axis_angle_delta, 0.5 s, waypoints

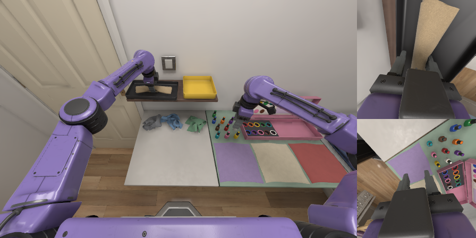R 496 -290 292, 0 0 -100, 94 -34 0, 41. L 753 153 328, 39 0 -92, -92 5 -39, 54. Base. Head 0 50. Camera 127 0 758, 64 0 -77, 0 -100 0

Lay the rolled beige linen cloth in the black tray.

right position: 0.0 0.0 0.0
left position: 0.1 0.0 0.3; rotation: -0.73 0.68 -0.03 0.1; gripper: 6.8
base: 0.0 0.0 0.0
